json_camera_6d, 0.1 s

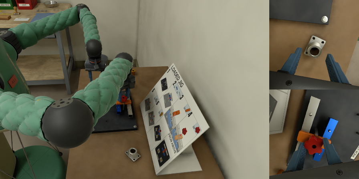R -57 41 1061, -4 80 60, -77 36 -53, 39. L -224 -59 1226, -4 80 61, -100 -2 -3, 54. Camera 764, 4 -79 -61
{"right": {"position": [-0.057, 0.041, 1.061], "rotation": [0.642, 0.485, -0.594, -0.766, 0.363, -0.531], "gripper": 0.039}, "left": {"position": [-0.224, -0.059, 1.226], "rotation": [0.012, 0.606, -0.795, -0.999, -0.023, -0.033], "gripper": 0.054}}

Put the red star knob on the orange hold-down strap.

{"right": {"position": [-0.057, 0.042, 1.062], "rotation": [0.208, 0.599, -0.773, -0.977, 0.092, -0.192], "gripper": 0.000}, "left": {"position": [-0.224, -0.059, 1.226], "rotation": [0.013, 0.606, -0.795, -0.999, -0.023, -0.033], "gripper": 0.054}}
